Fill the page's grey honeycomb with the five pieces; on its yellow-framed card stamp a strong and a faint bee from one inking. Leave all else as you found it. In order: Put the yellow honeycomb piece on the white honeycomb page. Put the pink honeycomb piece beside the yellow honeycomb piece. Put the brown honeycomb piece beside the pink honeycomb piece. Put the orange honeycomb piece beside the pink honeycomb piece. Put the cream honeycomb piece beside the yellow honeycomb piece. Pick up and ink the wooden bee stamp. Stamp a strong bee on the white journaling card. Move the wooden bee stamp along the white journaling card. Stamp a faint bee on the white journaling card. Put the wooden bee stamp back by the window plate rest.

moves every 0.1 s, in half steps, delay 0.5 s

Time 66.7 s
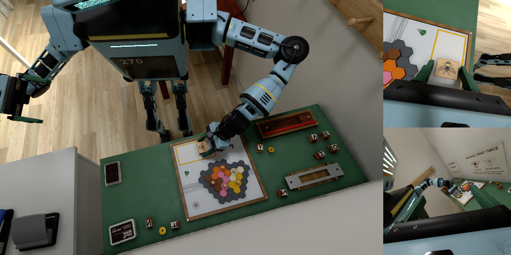C563 R384618335598507484482538409110e311669395 L498705328438577484475500597063e580635390

hold
L500500500500500500460
L500500500500500500460
L500500500500500500460
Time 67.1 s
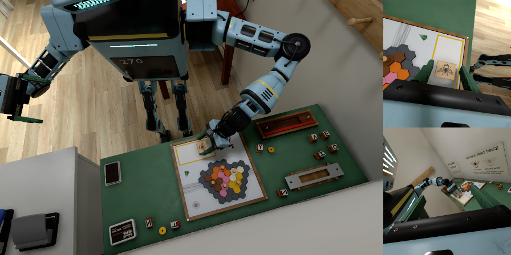C563 R384618335598507484482538409110e311669395 L498699328438577484475500597063e581634391

L500500500500500500460
hold
hold
L500502500
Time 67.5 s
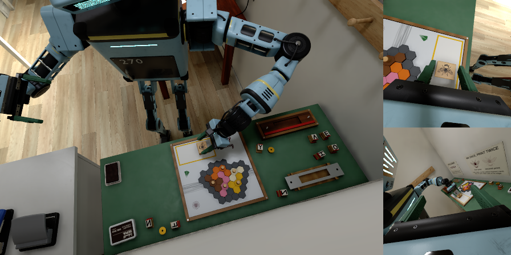C563 R384618335598507484482538409110e311669395 L498699328438577484475500597047e581633392

L500506500
L500512500
L500512500
L499510502
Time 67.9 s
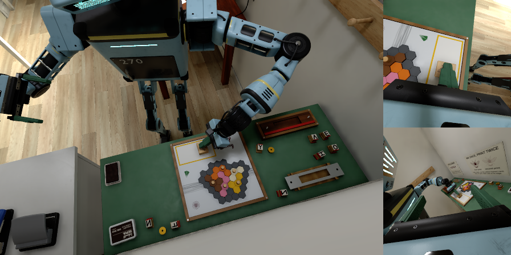C563 R384618335598507484482538409110e311669395 L498699328438577484475500597000e581633392

L501508503
L501512503
hold
hold
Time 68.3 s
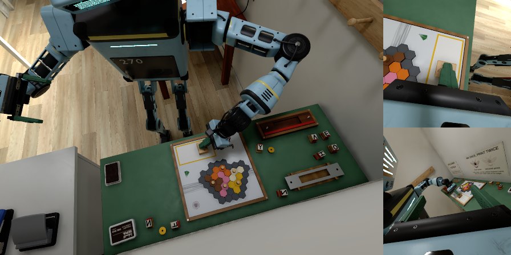C563 R384618335598507484482538409110e311669395 L498701328438577484475500597000e581634391

L502498501
L500488500503500499540
L498490499502500501540
L498492499500500500540e498490495
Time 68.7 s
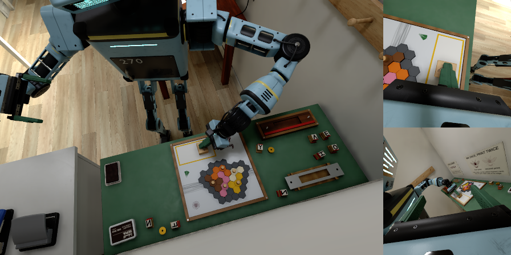C563 R384618335598507484482538409110e311669395 L497701328438576483475501597000e581634392

L500498500500500500540
L500498500500500500533
hold
hold
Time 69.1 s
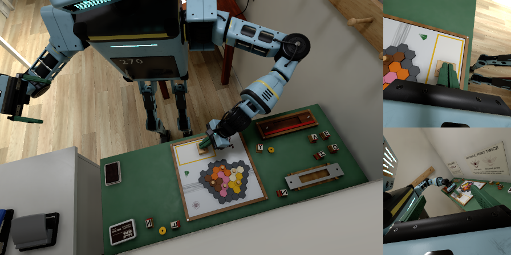C563 R384618335598507484482538409110e311669395 L498700328438577484475500597009e581634392

hold
L500502500
L500512500
L502524501
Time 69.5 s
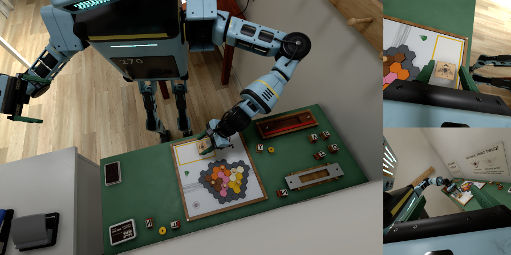C563 R384618335598507484482538409110e311669395 L498699328438577484475500597063e581633391

L502530501
L502528501
L500518500
hold
hold
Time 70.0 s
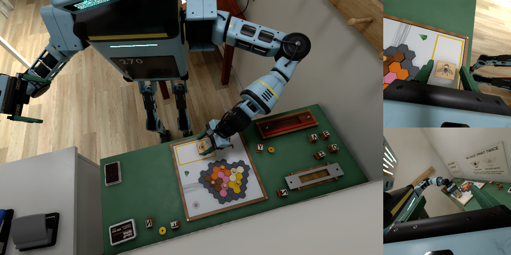C563 R384618335598507484482538409110e311669395 L498701328438577484475500597063e581633391

L500500500500500500460
L500500500500500500460
L500500500500500500460
L500500500500500500460
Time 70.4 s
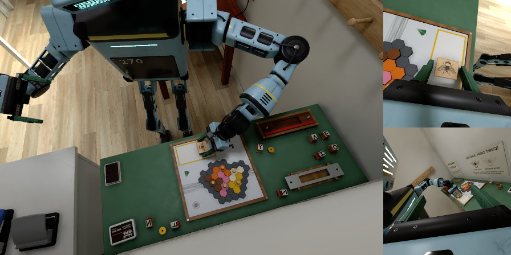C563 R384618335598507484482538409110e311669395 L498706328438577484475500597063e580635390

L500498500500500500490
L500486500500500500490
L495476498500500500490
L475476493
L450482488
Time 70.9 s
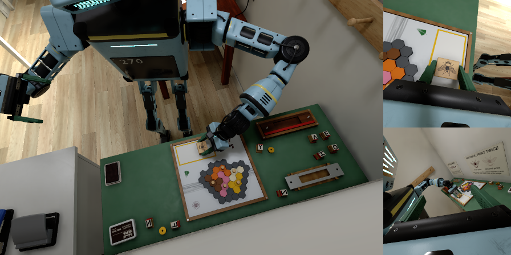C563 R384618335598507484482538409110e311669395 L498706328438577484475500597050e580635390

L435490484
L434498481
L451508487
L473512492
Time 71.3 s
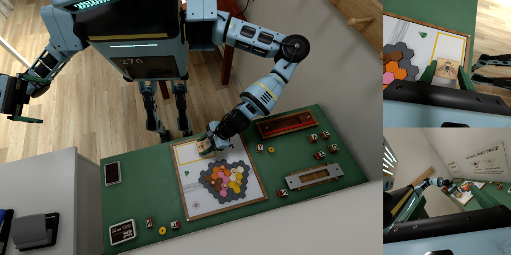C563 R384618335598507484482538409110e311669395 L497702328438577484475500597050e580634390

L490510498
hold
hold
L500500500
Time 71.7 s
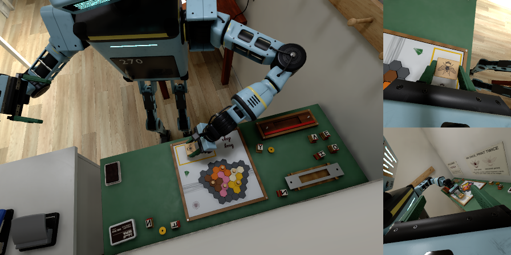C563 R384618335598507484482538409110e311669395 L484701324438577484475499597050e576635381

hold
L500506500
L500512500
L500514500e496498494
L500512500500500500513
L500508500
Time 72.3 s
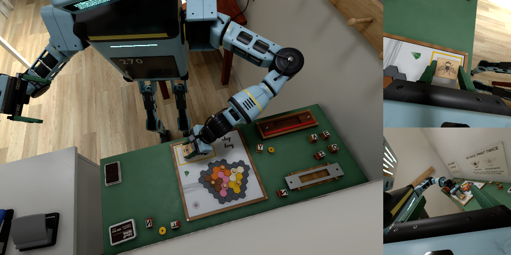C563 R384618335598507484482538409110e311669395 L481703324438577484475500597050e574636378

hold
L500500500
L500496500
L500486500
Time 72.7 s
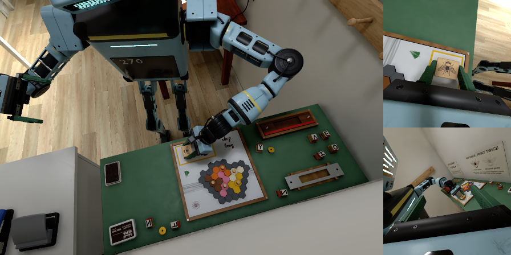C563 R384618335598507484482538409110e311669395 L481705324438577484475499597050e573637377

L500476500
L498472499
L498474499
L500484500
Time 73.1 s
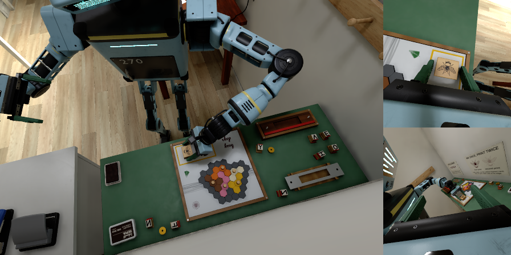C563 R384618335598507484482538409110e311669395 L481706324438577484475500597063e573637377

L500494500
hold
L500500500500500500460
L500500500500500500460
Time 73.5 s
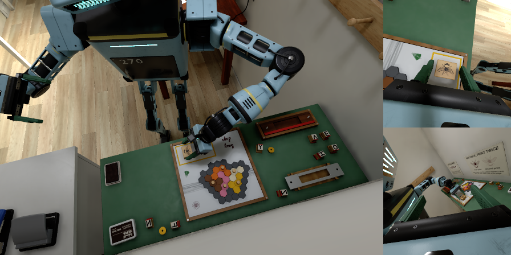C563 R384618335598507484482538409110e311669395 L481701324438577484475500597063e574635378

L500500500500500500460
L500500500500500500460
L500500500500500500471
hold
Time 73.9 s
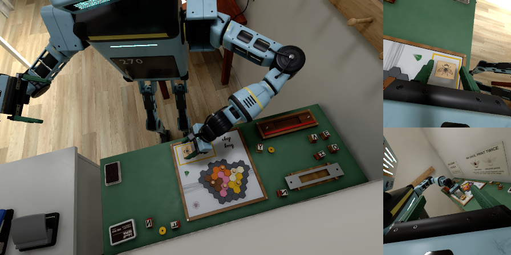C563 R384618335598507484482538409110e311669395 L481699324438577484475500597063e574634378

hold
hold
L500502500
L500506500
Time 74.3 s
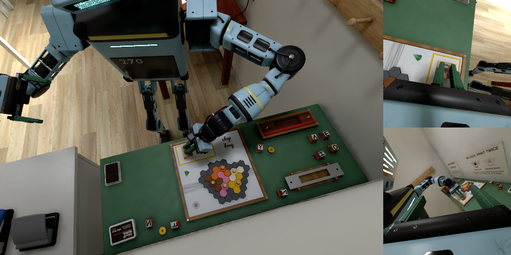C563 R384618335598507484482538409110e311669395 L481699324438577484475500597007e574634378

L500510500
L500512500
L500510500
L502510501
L502512501
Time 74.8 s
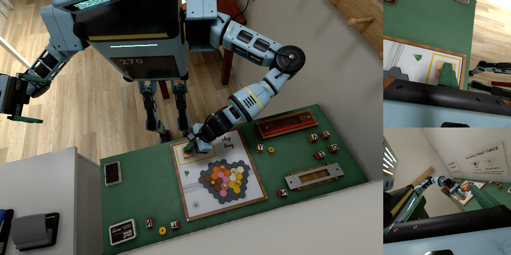C563 R384618335598507484482538409110e311669395 L481699324438577484475500597000e574634378

L501512503501500498500
hold
L502512501
hold
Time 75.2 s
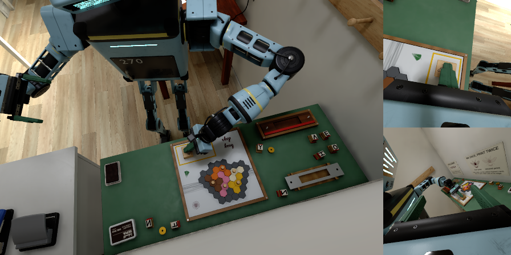C563 R384618335598507484482538409110e311669395 L481701324438576484475500597000e574635378

L502510501
L502498501
L500488500501500498540
L498490499501500498540
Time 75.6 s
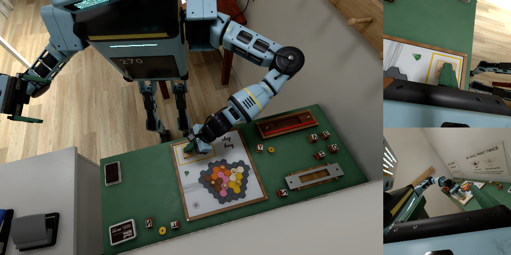C563 R384618335598507484482538409110e311669395 L481701324437576483475500597000e574635378

L498492499500500500540
L500498500500500500540
L502500501500500500533
hold
L500500500
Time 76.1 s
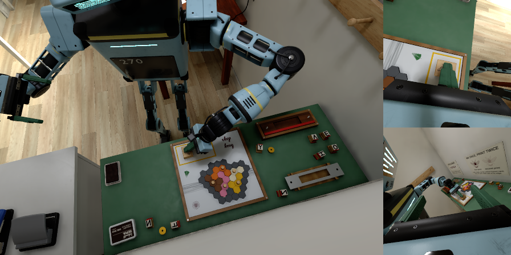C563 R384618335598507484482538409110e311669395 L481700324438577484475500597001e574635378

hold
L500502500
L501512498
L501524498
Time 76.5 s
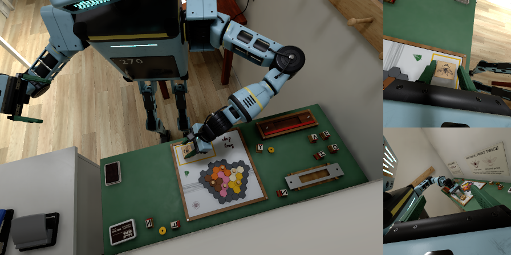C563 R384618335598507484482538409110e311669395 L481699324438577484475500597059e574635378

L500530500
L501528503
L502516501
hold
L500502500
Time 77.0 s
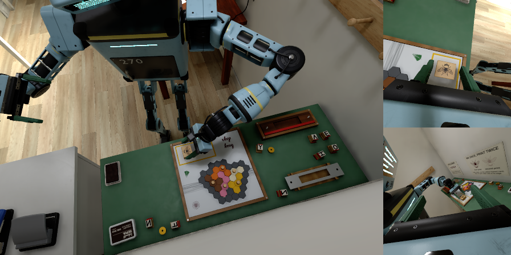C563 R384618335598507484482538409110e311669395 L481700324438577484475500597063e574635378

L500502500500500500460
L500500500500500500460
L500500500500500500460
L500500500500500500460
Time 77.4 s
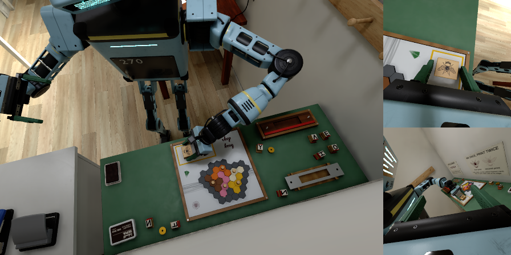C563 R384618335598507484482538409110e311669395 L481705324438577484475500597063e573637377

L500498500500500500490
L500494500500500500490
L500488500500500500490
L500484500
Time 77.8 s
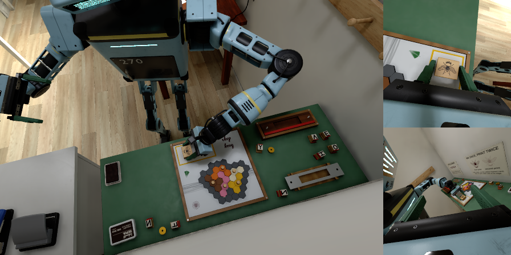C563 R384618335598507484482538409110e311669395 L481706324438577484475500597050e573637377

L500484500
hold
hold
hold
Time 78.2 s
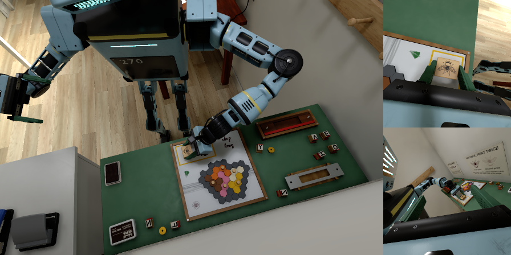C563 R384618335598507484482538409110e311669395 L481705324438577484475500597050e573637377

L503480499500498500500
L510462498500494500500e510478511
L536462492500480500500e521474531
L565476488500462500500
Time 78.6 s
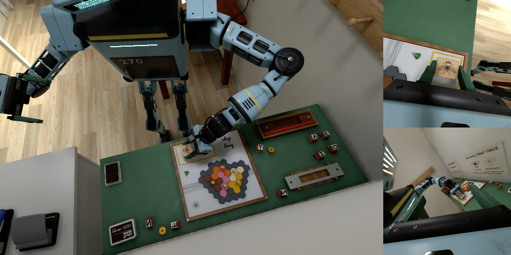C563 R384618335598507484482538409110e311669395 L481702324438577484475500597050e573636378

L584490485500452500500
L591498484500448500500
L592500480500446500500
L590500481500446500500
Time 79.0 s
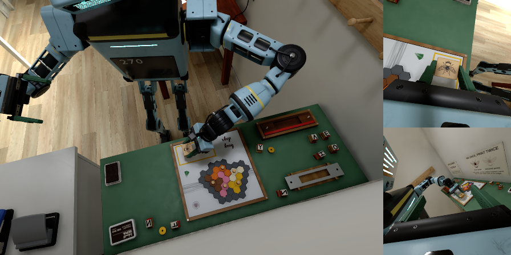C563 R384618335598507484482538409110e311669395 L483697323439577482471500596050e574634379

L592500480500446500500
L592500482500446500500
L592500482501444498500
L592500480501444498500
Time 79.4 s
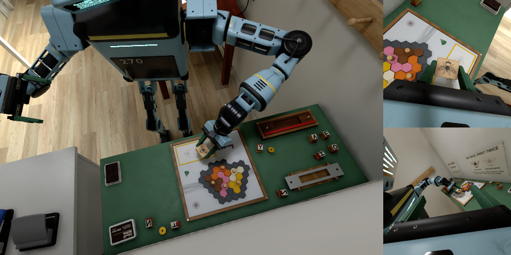C563 R384618335598507484482538409110e311669395 L501695320449577461439500579050e581631392

L592500480500446500500
L592500480500446500500
L594502481500444500500
L592500482500446500500
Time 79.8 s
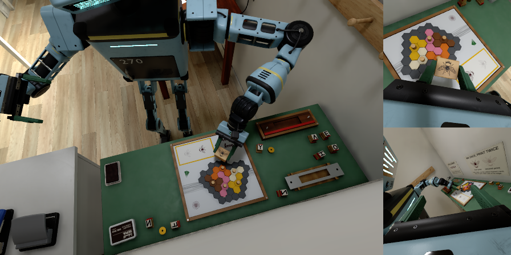C563 R384618335598507484482538409110e311669395 L521695315468577444413499549050e585631403

L592500482501446498500
L592500482501446498500
L590500481501446498500e496500479
L583506482500450500500e494498473
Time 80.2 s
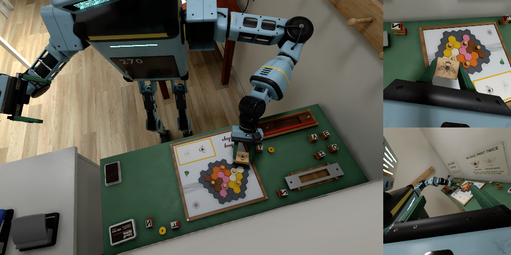C563 R384618335598507484482538409110e311669395 L541695311493577437401499510050e585630408

L563520487498462499500
L541538492501476498500
L519548497501488498500
L504548500
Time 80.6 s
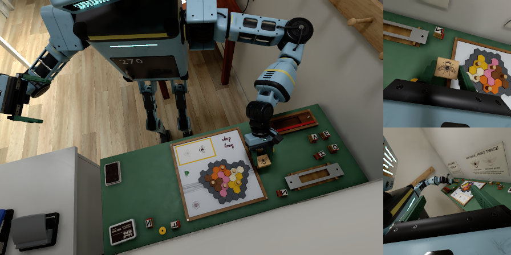C563 R384618335598507484482538409110e311669395 L561695307519577439405500470050e585630407

L500536500
L498522499
hold
hold
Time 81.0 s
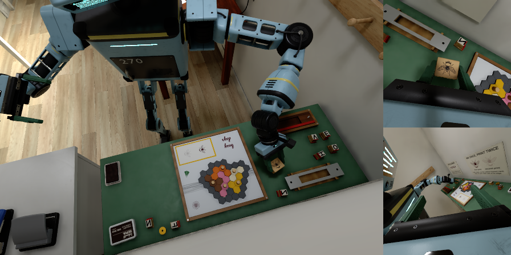C563 R384618335598507484482538409110e311668395 L573701304534577446415500447050e584631401

hold
L500500500500500500522
hold
hold
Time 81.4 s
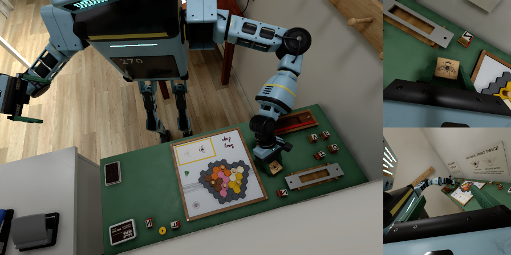C563 R384618335598507484482538409110e311668395 L573708304534577446415500447050e583633399

hold
hold
hold
L499492502
L498476504
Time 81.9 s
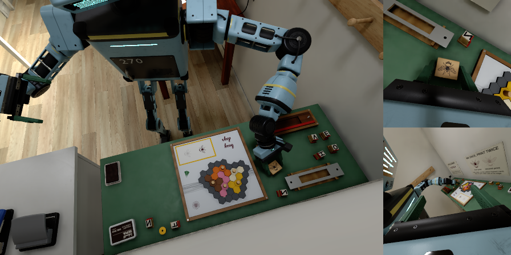C563 R384618335598507484482538409110e311668395 L573708304534577446415500447064e583634399

L498458505
L493444510
L486434520498500499500
L476430538496500498500
L470426546496500498500
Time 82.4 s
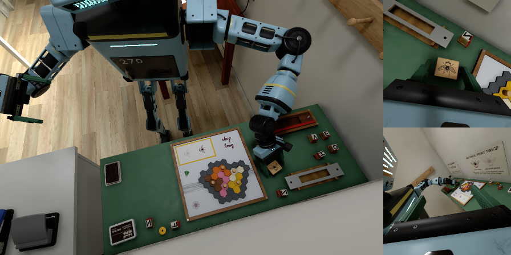C563 R384618335598507484482538409110e311668395 L573706305534577446415500447072e583633399

L470428548496500498500
L475442541496500498500
L480458530496500498500
L488476517
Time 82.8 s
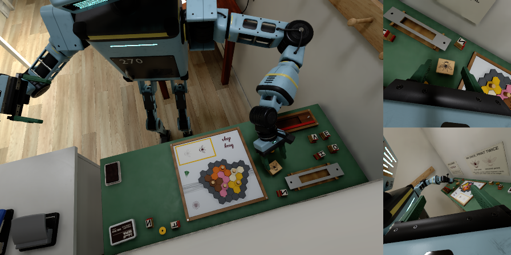C563 R384618335598507484482538409110e311668395 L571694308534576445415500447072e585630404

L495490506
hold
hold
hold
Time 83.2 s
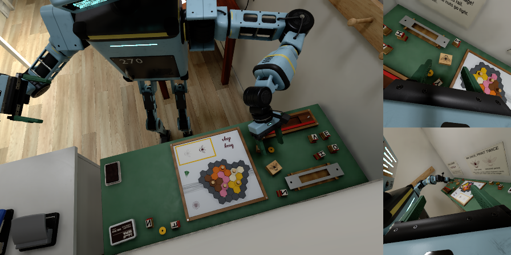C563 R384618335598507484482538409110e311668395 L565680318535574443415500447072e586627413

hold
hold
hold
hold
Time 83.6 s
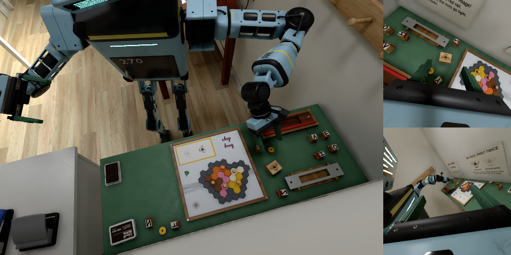C563 R384618335598507484482538409110e311669395 L564678319536574443415499447072e587627415

hold
hold
hold
hold
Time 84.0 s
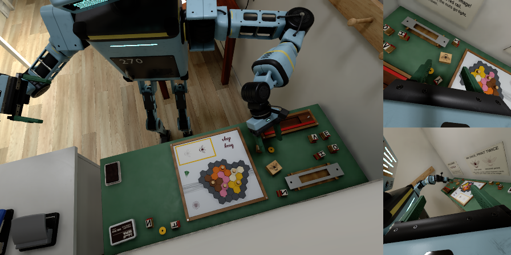C563 R384618335598507484482538409110e311668395 L564678319536574443415500447072e587627415

hold
hold
hold
hold
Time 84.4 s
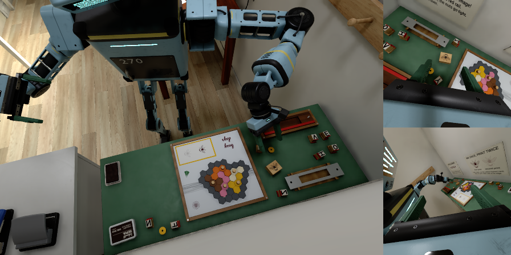C563 R384618335598507484482538409110e311668395 L564678319536574443415500447072e587627415

done
